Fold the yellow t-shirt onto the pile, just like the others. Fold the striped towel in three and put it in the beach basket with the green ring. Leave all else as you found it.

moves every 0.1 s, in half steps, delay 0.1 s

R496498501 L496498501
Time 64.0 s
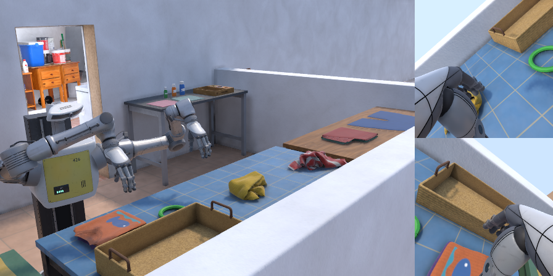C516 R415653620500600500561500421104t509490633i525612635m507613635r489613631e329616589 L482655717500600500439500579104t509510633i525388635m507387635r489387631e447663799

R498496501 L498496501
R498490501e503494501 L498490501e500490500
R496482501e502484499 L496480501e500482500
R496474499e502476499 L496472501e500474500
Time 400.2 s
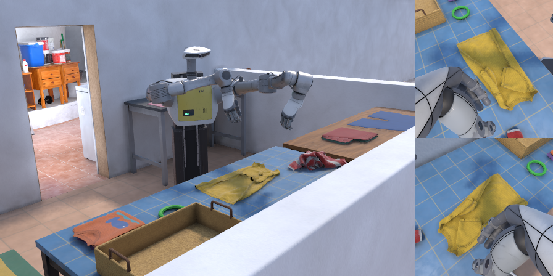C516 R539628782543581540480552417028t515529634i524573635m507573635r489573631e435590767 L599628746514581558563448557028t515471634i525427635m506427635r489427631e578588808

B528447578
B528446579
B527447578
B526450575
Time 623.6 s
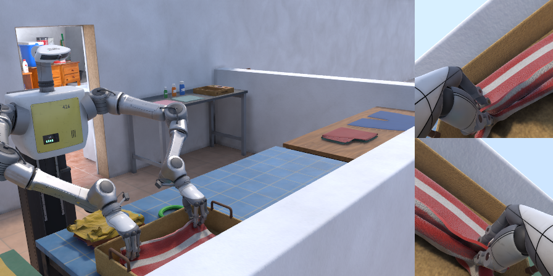C516 R435686545510599490571486431002t516537636i525555636m502555636r488551631e329606558 L485686596510599490429514569000t517460635i526445636m504446636r489448631e460606702

R488518508503500503500t506545478 L489518510t505460480
R492512507503500503500t506545478 L492510507503500501500t505460480
Rt506545478 Lt505460480
Rt506545478 L499498503t505460479
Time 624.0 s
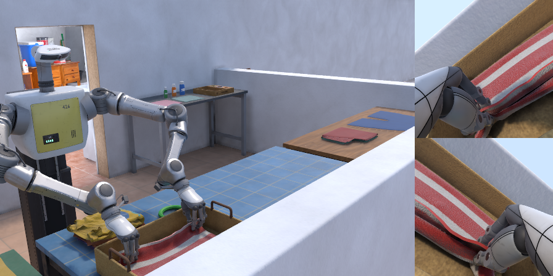C516 R433690547508599493571489431002t516537636i525555636m502555636r488551631e328608558 L483690598508599493429511569000t517460635i526445636m504446636r489448631e460607703

Rt506545478 Lt505460479
Rt506545478 Lt505460480
R496498501t505537483i495482491m504490494r500504501 L496498501t504467484i495516492m502509494r500497501
Rt501515493i499502499m504505499r500511501 L497500503501500502500t501488494i498499498m502495498r500491501
R494500502t499493498i500516500m503517499r500519501e505496503 L495500504t498509499i500483500m502482499r500479501
R495500504501500502500t498487499i500519501m501516500r500518500 L495500504t497517500i498480500r500483500
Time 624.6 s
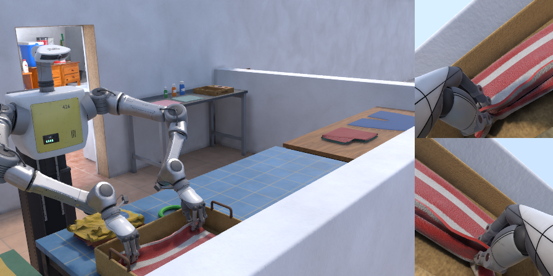C516 R433690547508599493571489431004t516538635i525558636m506559636r488558632e328608558 L483690598507599493428510569001t517459634i526442636m506442635r489442632e460607702

R495500504t497483500i499520499m501517499r500512499 L495500504t497519501i498481499m500482500r500490499
Rt498490500i499510499m501509500r500509499 Lt498511500i499490499m500491500r500492499
R495500504t500497500i500503499m500504500 L497500503t500502500i500498500m500496500r500494500
Ri500499500r500503500 L495500504501500502500
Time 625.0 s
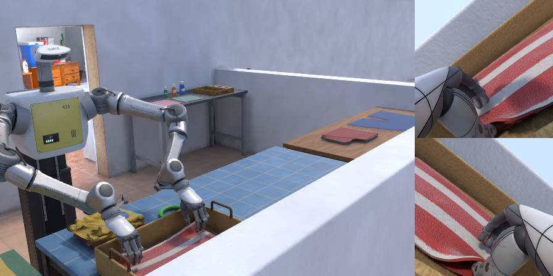C516 R432691548507599493571490431038t514524634i525578635m507578635r488575631e329607558 L482691599507599493428510569039t514477634i525422635m506423635r489426631e460607703

R495500504t500501500m500499500 L495500504
R495500504503500501500i500499500 L495500504
hold
R497500503 L497500503
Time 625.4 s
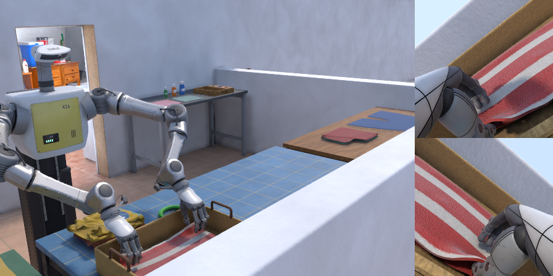C516 R432691548506600494571491430037t514524634i525577635m507577635r488577631e328607558 L481691599506600493428509569036t514476634i525423635m506423635r489423631e460607703

L497500503
L496498501501500502500
hold
L498498501
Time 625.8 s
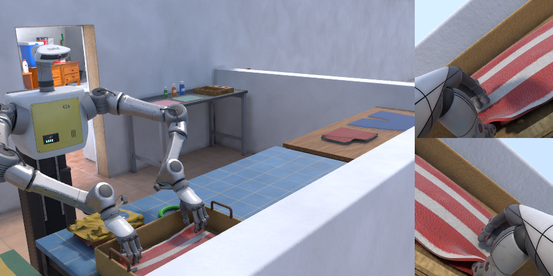C516 R432691548506600494571491430036t514524634i525577635m507577635r488577631e328607558 L481692600506600494428509569036t514476634i525423635m506423635r489423631e460608703

hold
R497492503 L497492503
R494484506 L494484506
R492480507 L492480507501502497500
R490480508 L490480508
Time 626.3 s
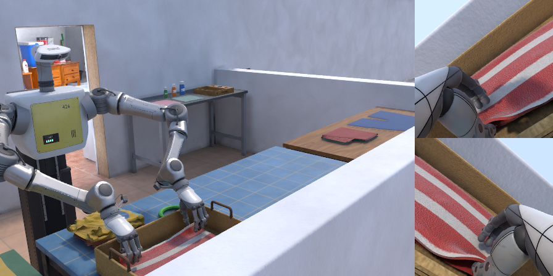C516 R431690549506600494571491430036t514524634i525577635m507577635r488577631e328606557 L481690600505600494428508569036t514475634i525423635m506423635r489423631e460607704

R492480507 L492480507
R491480505 L494478506
R492472507 L492472507e503478497
R490462509 L490462508
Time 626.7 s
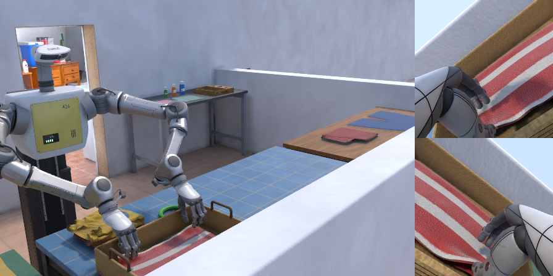C516 R430686550506600494571491430036t514524634i525577635m507577635r488577631e326604556 L480686601506600494429509570036t514475634i525423635m506423635r489423631e461604706

R490456509 L490456508
R490454508e499466496 L490454509
R492448509 L490450509
R492440507497500499500 L492440507499500498500
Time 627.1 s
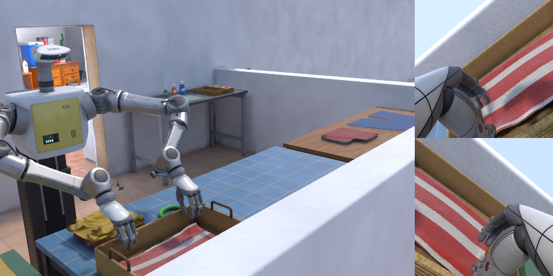C516 R428678552507600494571491431036t514524634i525577635m507577635r488577631e324597555 L478678603507600494429509570036t514475634i525423635m506423635r489423631e462597708

R490438508 L490436508
R490436508 L490434508499500498500
R492454507e497468499 L494454506e501470504
R497478503 L497480503
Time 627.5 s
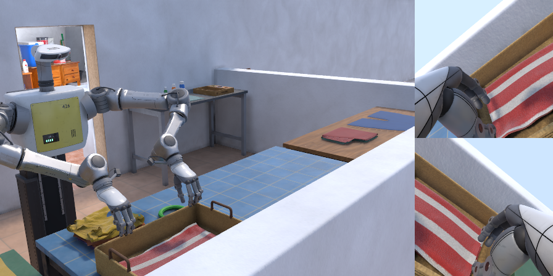C516 R427665553507599493571490431036t514524634i525577635m507577635r488577631e321589553 L476665604508599493429510570036t514475634i525423635m506423635r489423631e463590711

R498496501500500500500 L498496501500500500500
hold
Rt500499500i500501500m500501500r500502500
R476486504t499496500i500505500m500505500r500505500 L490496520t499504500i500496500m500496500r500496500
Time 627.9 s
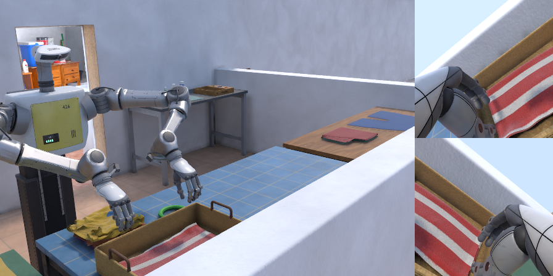C516 R427663553507599493571490431036t514524634i525577635m507577635r488577631e321587553 L476663604508599493429510570036t514475634i525423635m506423635r489423631e463588711

R446472507497500499500t499492500i500508500m500508500r500508500 L479496545501500502500t499507500i500493500m500493500r500492500
R428464511t498490500i500510500m500510500r500510500 L469494560501500504500t499509500i500491500m500491500r500491500
R424464512499500498500t498489500i500511500m500510500r500511500e438474484 L468494565503500503500e504488545
R425464510499500498500t498491500i500509500m500509500r500509500e437472487 L470496562503500503500r500497500e502486544
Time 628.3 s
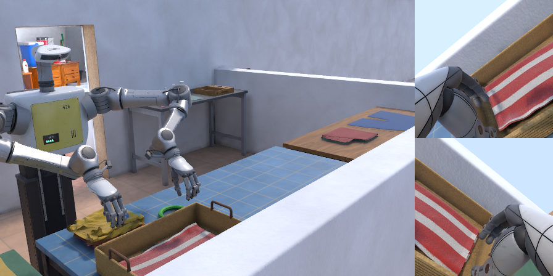C516 R418658554508599491571488431051t513517634i525584635m507585635r488585631e313584550 L473662612507600493429509570049t513482634i525417636m507417635r488416631e464587719

R427466507e438474491 L472498562503498503500e502488544
R427468509500500500500e434476492 L472498562503498503500
R425464510e436476496 L472496562503500503500
R423468510497500499500e434478498 L468508563503500503500
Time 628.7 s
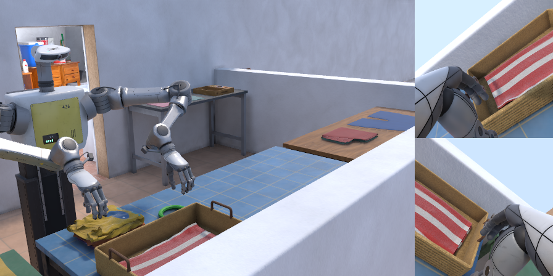C516 R402651556510599491571486431068t512509634i525593635m507593635r488594631e298578548 L467662625505600495428507569055t513485634i525414635m507413635r488413631e464584729

R425472510 L465524560503500503500
R425476508 L462538559503500503500
R424476506500500500500 L463540556503500503500
R423476508 L462540559503500503500
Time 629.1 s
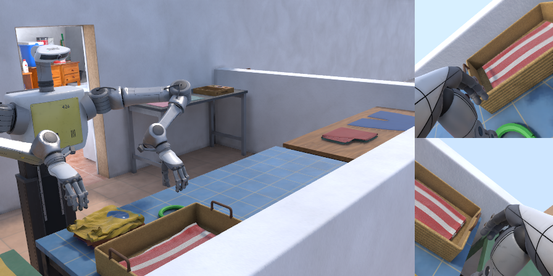C516 R386644558511599489571484431069t512509634i525593635m507594635r488594631e282574548 L460666638503600497428505569055t513485634i525414635m507413635r488413631e464586739

R423476508497500499500 L462540559503500503500e498518532
R439480507 L469532548503500503500
R459488505 L479520532
R474494504e488454514 L484516522
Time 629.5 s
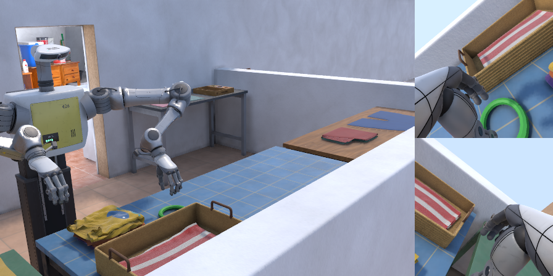C516 R371640559513598488571482431069t512509634i525593635m507594635r488594631e266571551 L452674650501600498428502569055t513485634i525414635m507413635r488413631e463590746

R476494504e504410524 L487514519
R477490507500498500500e517386532 L488514521501500502500
R475488506500500500500e522384537 L488510521
R477492501e517422528 L490506516
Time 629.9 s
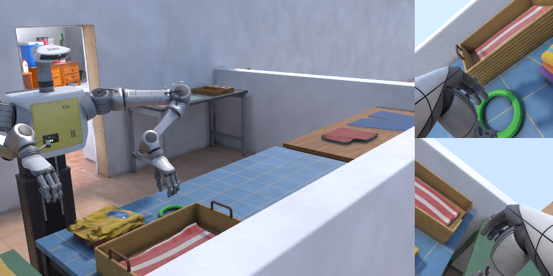C516 R366639560513598488571482432069t512509634i525593635m507594635r488594631e265556555 L449678654501600499428501569055t513485634i525414635m507413635r488413631e462592749

R487496498e509468514
Re507492502
hold
hold
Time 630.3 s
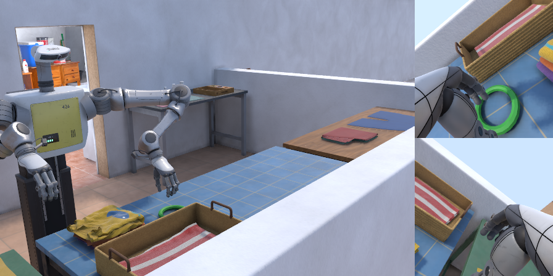C516 R364638560513598488571482432069t512509634i525593635m507594635r488594631e267546559 L448679656500600499428501569055t513485634i525414635m507413635r488413631e462593750

hold
hold
L499498503
hold
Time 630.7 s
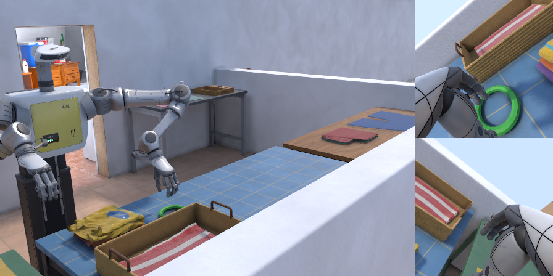C516 R364638560513598488571483432069t512509634i525593635m507594635r488594631e267546559 L448679656500600499428501569055t513485634i525414635m507413635r488413631e462593750

hold
L499518503502500499500
L499538503
L499546503
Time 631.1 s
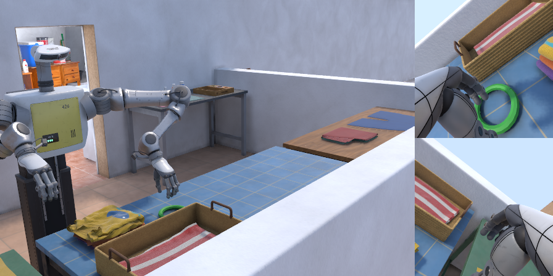C516 R363638560512598488571483432069t512509634i525593635m507594635r488594631e267546559 L448682657500600500428500569055t513485634i525414635m507413635r488413631e462594750

L498546501500502500500e502526487
R498498501 L498544501
L498542501500500500500
L496536501
